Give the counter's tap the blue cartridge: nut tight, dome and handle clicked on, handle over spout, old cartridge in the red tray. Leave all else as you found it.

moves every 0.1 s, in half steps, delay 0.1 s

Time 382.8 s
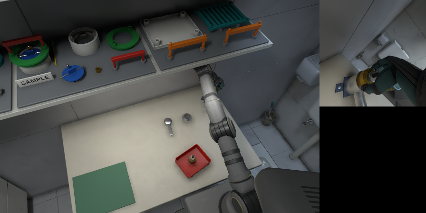C554 R574735442500600500594500534039t514512605i518564605m503563605e559690353

hold
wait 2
Rt500516498i499489498m500494499
R496500497500500500500t500501500i500499500m500499500
R496500497500502500500t500499500i500501500m500501500
R497500499500500500500t500499500i500501500m500501500
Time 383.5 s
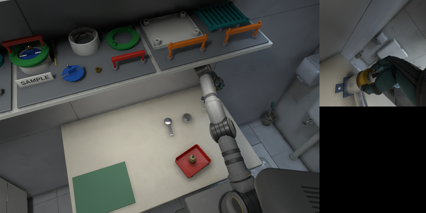C554 R574735442500600500595500532041t514511605i518565605m503564606e560691353

R498500501500478500500t500498500i500501500m500502500
R500500500500454500500t500497500i500502500m500502500
R499500498500432500500t500494500i500507500m500507500
R498500496500414500500t499496500
R499500498498392501500t499499500i499503500m500504500
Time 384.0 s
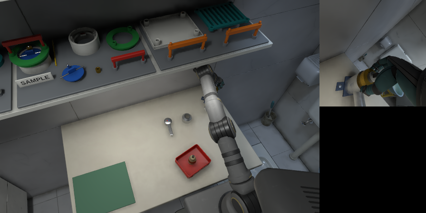C554 R573735442500600500588500547049t514507605i518569605m503568606e557683349

R499500498498374501500
R501502497500360500500
R499500498503356501500
R500496500503354501500t500501500
R499492503503354501500
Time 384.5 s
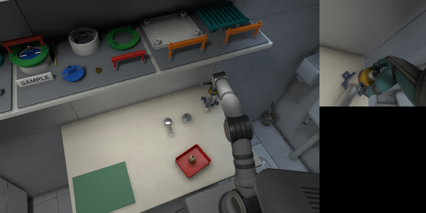C554 R573736442500600497526503597054t513506605i517572605m503572606e569667342

R502488504504352503500
R504488505504362505500t500504500i500496500m500495500
R506488504505380506500
R508492503503398507500t500504500i500496500m500495500
R507496501502412504500t500504500i500495500m500494500
